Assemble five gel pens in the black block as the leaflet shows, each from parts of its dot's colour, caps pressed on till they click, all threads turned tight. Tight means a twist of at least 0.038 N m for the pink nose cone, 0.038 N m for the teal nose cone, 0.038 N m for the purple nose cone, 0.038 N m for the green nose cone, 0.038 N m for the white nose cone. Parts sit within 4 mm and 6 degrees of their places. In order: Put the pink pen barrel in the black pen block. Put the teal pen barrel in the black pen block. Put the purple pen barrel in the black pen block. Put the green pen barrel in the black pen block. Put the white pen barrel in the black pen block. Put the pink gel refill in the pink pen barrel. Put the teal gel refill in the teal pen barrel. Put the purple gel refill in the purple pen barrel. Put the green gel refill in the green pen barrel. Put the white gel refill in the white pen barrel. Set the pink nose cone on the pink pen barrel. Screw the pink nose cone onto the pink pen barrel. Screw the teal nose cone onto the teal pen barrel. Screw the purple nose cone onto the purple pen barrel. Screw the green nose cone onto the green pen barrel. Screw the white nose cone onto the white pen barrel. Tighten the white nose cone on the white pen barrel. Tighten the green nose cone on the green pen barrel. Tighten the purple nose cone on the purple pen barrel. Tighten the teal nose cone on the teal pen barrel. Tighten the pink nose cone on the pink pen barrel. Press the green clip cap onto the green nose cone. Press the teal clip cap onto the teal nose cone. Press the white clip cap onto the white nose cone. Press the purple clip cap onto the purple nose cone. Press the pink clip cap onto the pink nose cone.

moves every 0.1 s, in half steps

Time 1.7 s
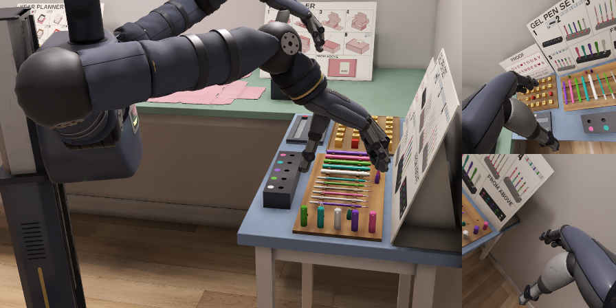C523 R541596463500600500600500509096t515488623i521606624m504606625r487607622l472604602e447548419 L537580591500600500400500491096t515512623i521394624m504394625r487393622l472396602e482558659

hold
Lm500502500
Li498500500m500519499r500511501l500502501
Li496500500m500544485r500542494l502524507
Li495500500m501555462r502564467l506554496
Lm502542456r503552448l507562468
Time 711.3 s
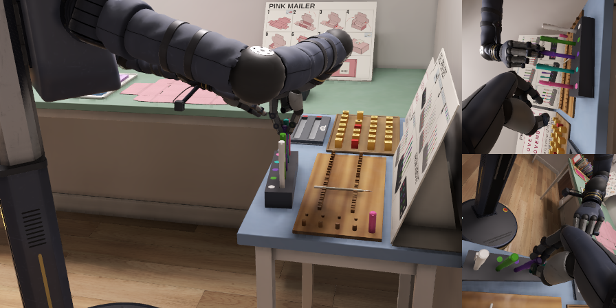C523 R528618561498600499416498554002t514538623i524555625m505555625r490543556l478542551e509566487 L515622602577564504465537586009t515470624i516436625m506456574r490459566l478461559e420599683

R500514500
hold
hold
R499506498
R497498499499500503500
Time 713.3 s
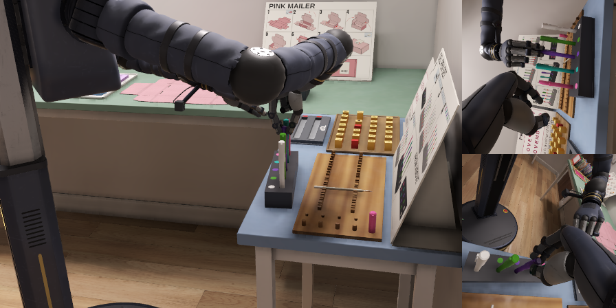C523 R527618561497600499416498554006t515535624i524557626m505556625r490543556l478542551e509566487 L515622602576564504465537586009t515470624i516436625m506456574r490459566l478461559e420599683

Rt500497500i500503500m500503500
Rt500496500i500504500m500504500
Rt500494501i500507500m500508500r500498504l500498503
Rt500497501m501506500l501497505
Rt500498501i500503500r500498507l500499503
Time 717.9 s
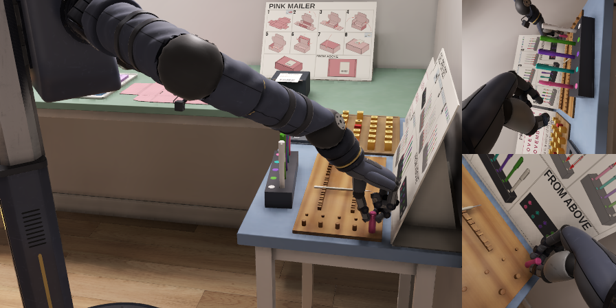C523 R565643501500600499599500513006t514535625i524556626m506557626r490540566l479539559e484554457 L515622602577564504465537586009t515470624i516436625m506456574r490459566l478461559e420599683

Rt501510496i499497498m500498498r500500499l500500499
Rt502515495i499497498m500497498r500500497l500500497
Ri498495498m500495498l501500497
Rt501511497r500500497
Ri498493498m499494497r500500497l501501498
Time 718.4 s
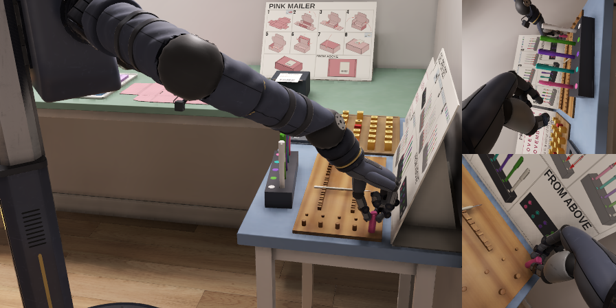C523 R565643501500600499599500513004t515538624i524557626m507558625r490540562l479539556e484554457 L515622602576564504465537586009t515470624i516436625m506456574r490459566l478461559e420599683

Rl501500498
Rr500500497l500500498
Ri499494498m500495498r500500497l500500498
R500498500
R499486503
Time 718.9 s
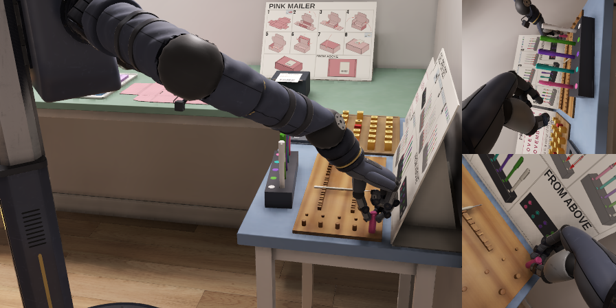C523 R565642501500600499599500513004t514538624i524557626m506558625r490540559l479539553e484554457 L515622602576564504465537586009t515470624i516436625m506456574r490459566l478461559e420599683

R495472510r500501498l500501498
R487462530500498500500
R480456551
R473456569500498500500r499501499l500501499
R469458581500496500500
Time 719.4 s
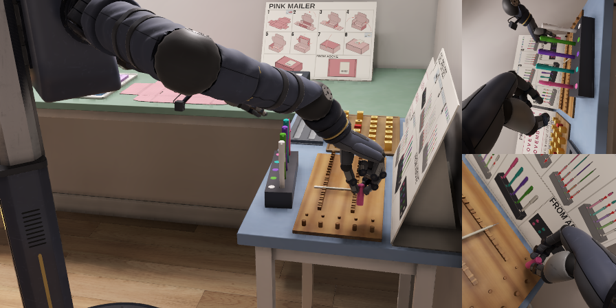C523 R559631514500600499599500514004t514538624i524557626m506558625r490541557l478541551e483551457 L515622602577564504465537586009t515470624i516436625m506456574r490459566l478461559e420599683

R466462586
R468464585501498502500r500502499l500501500e522512514
R466468586501498502500e528514520
R466466586e532518525
R464468586500498500500
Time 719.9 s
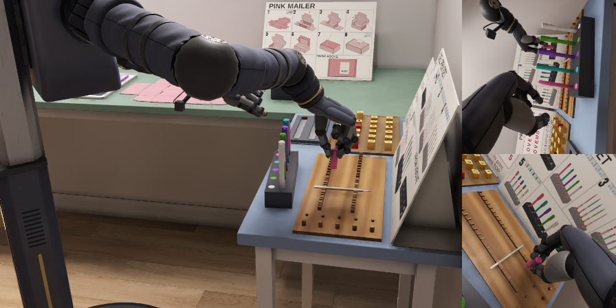C523 R550622537500600499599500516004t514538624i524557626m506558625r490543556l478542551e490555461 L515622602576564504465537586009t515470624i516436625m506456574r490459566l478461559e420599683

R466470586500496500500
R466472586
R467470588
R465472588501498502500
R465472588500496500500e550520565
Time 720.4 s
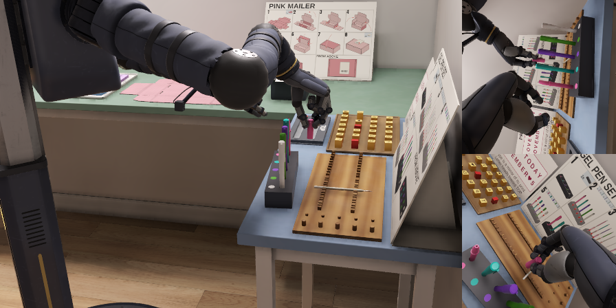C523 R540614562500600500598500519004t514538624i524557626m506558625r490543556l478542551e502564475 L515622602576564504464537586009t515470624i516436625m506456574r490459566l478461559e420599683

R466474586e549520574
R467474583498498501500e546520579
R471480574
R477486561500496500500
R483492542
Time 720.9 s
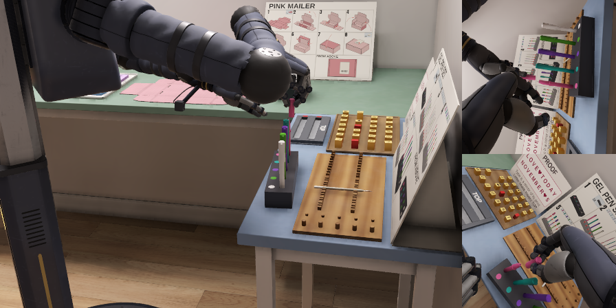C523 R532608581500600499598500521004t514538624i524557626m506558625r490543556l478542551e513569494 L515622602576564504464537586009t515470624i516436625m506456574r490459566l478461559e420599683

R490496525
R495500510501498502500
R499500503
R500500500500500500500
hold
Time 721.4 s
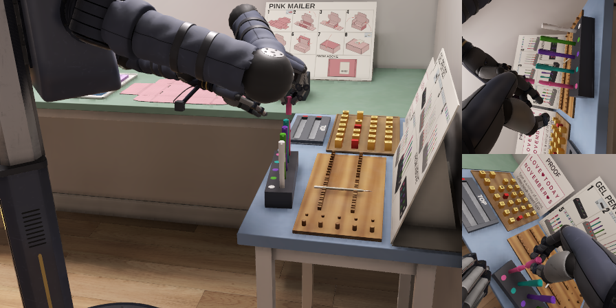C523 R532608583499600499598501522004t514538624i524557626m506558625r490543556l478542551e514569498 L515622602576564504465537586009t515470624i516436625m506456574r490459566l478461559e420599683

R497500499501500497500t502513495i499493497m500494497
R495502498506500494500t502517493i498491496m500492496
R492504494509500490500t502518493
R494512494508500493500i498490496m499491496
R499520496503500497500
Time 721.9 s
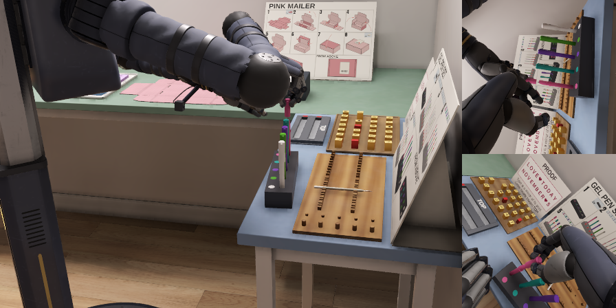C523 R531609583505600504597495522003t514539624i524556625m507558625r490543556l478542551e512571495 L515622602577564504465537586009t515470624i516436625m506456574r490459566l478461559e420599683

R500524500
R501528502
R501528502
R500526500
R500522500
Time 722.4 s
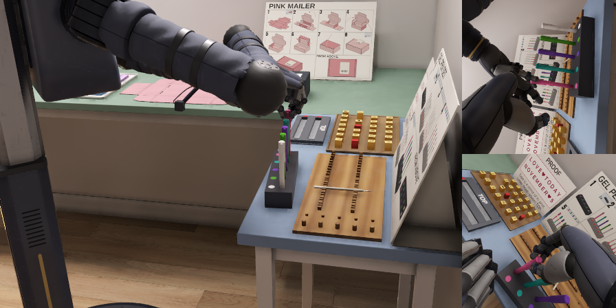C523 R531617583505600504597494522003t514539624i524556625m506557625r490543556l478542551e511574494 L515622602576564504465537586009t515470624i516436625m506456574r490459566l478461559e420599683

R500516500
R500512500
R498512501
R497514499
R499514498
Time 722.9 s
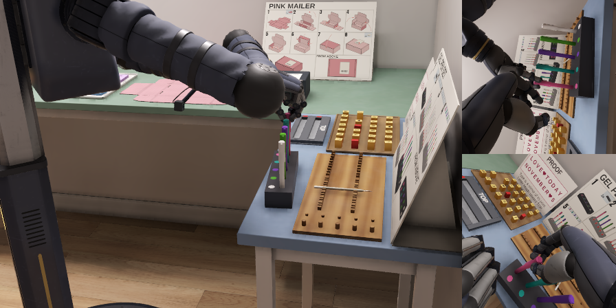C523 R531619583506600505597493522003t514539624i524556625m506557624r490543556l478542551e510575494 L515622602577564504465537586009t515470624i516436625m506456574r490459566l478461559e420599683

hold
hold
R497506499
R496500499499500503500
R498492501e505490502
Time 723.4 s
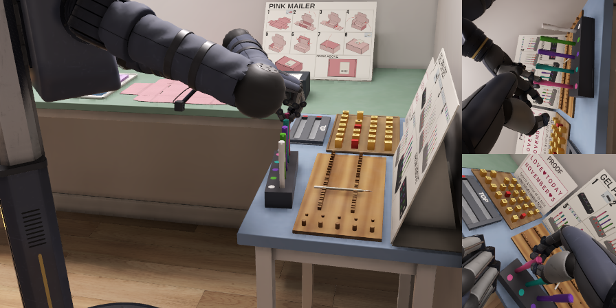C523 R530619583505600504597494522003t514539624i524556625m506557625r490543556l478542551e510575494 L515622602577564504465537586009t515470624i516436625m506456574r490459566l478461559e420599683

R500486500
R500484500
R498486501
R498490501
R500496500
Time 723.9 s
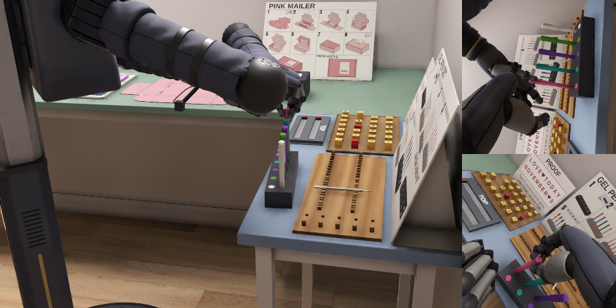C523 R530615583505600504597494522003t514539624i524556625m506557625r490543556l478542551e511573495 L515622602577564504465537586009t515470624i516436625m506456574r490459566l478461559e420599683

hold
hold
hold
R498508501t503516495
R498516501t503515495i497491497m500492497
R500516500i497492497m500493497
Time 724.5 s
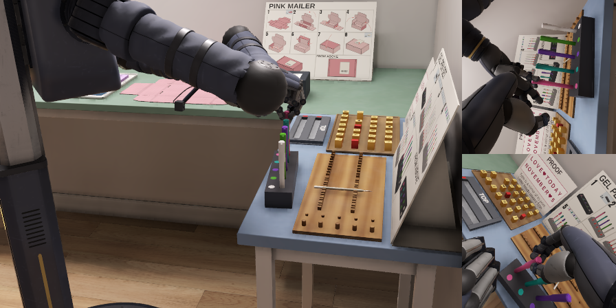C523 R530618583505600504597495522003t515538624i524556625m506557625r490543556l478542551e511574495 L515622602576564504465537586009t515470624i516436625m506456574r490459566l478461559e420599683

R500510500t502511496i498494498m500495498
Rt500504499i500497499m500498499
Rt500499500i501500500m500501500
Rt500498500i501502500m500502500
Rt500497500i500503500m500503500
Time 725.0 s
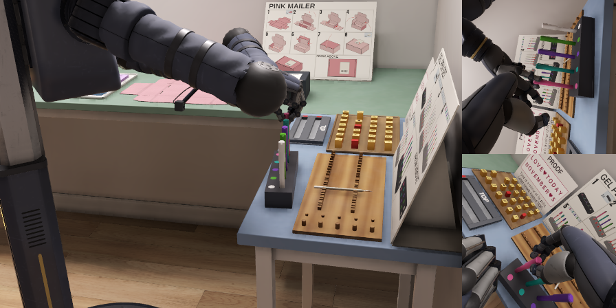C523 R530619583505600504597494522007t515536625i525558625m506559625r490543556l478542551e511574494 L515622602576564504465537586009t515470624i516436625m506456574r490459566l478461559e420599683

Rt500496500i500504500m500504500
Rt500493500i500506500m500507500r500498504l500498503
Rt500495500m500504500l500499503
R500500500i499503500r500498507l501498506
Rr500500504l501499503
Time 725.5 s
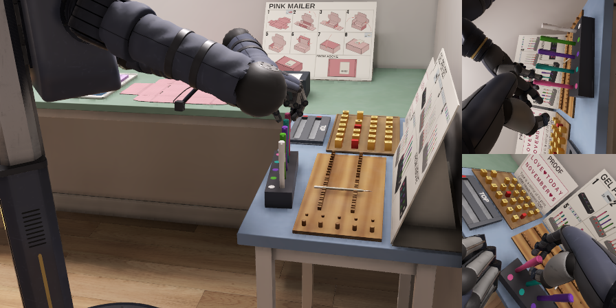C523 R530619583505600504597495522020t514530625i524564625m506565625r490541562l478540555e510574494 L515622602576564504465537586009t515470624i516436625m506456574r490459566l478461559e420599683

R500498500t501500500r500500504
R500484500r500500502l500500502
R500466500r500500502
R497444497r500500502
R495428491t500496500i500504500m500504500l500500502
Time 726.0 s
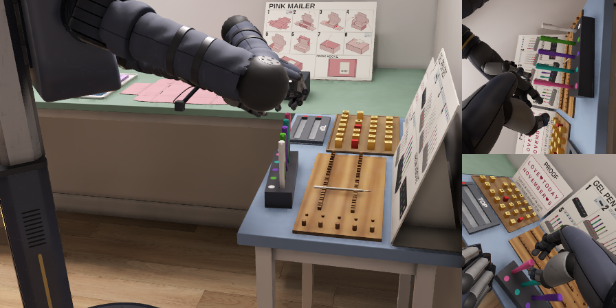C523 R530609583505600505597494522020t515529625i524564625m506565625r490541565l478540558e512572495 L515622602576564504465537586009t515470624i516436625m506456574r490459566l478461559e420599683

R488424479t500489500i500511500m500510500r500499501e506460487
R482430466
R479446459
R480466460
R485480469m500501500
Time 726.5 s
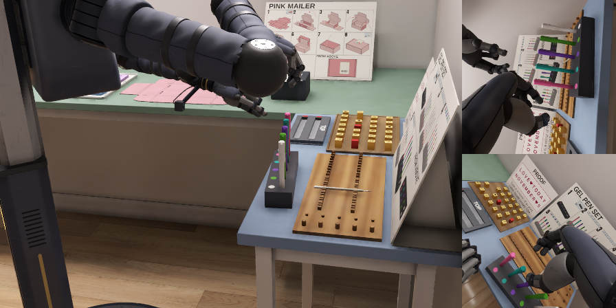C523 R525595573505600505597494522041t515519625i524575625m506575625r490540566l478540559e511563487 L515622601577564504465537586009t515470624i516436625m506456574r490459566l478461559e420599683

R489490481
R495496491
hold
hold
hold
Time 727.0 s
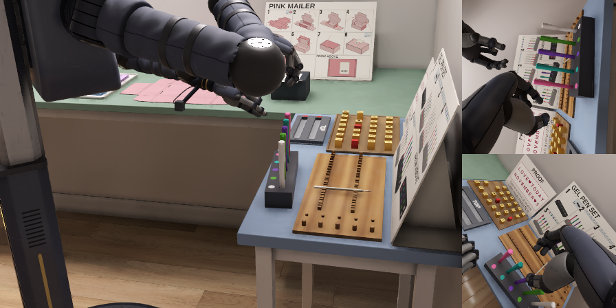C523 R524594571505600504597494522041t515519625i524575625m506575625r490540566l478540559e509562485 L515622602576564504465537586009t515470624i516436625m506456574r490459566l478461559e420599683

hold
hold
hold
hold
hold
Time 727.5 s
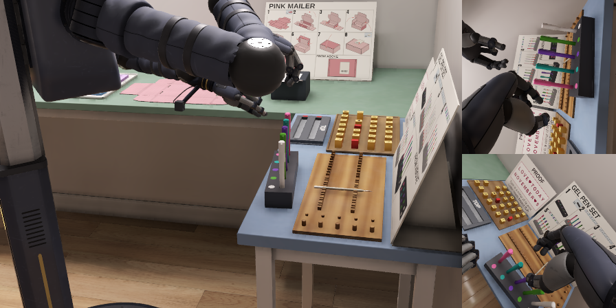C523 R524594571505600504597495522041t515519625i524575625m506575625r490540566l478540559e509562485 L515622602576564504465537586009t515470624i516436625m506456574r490459566l478461559e420599683

done
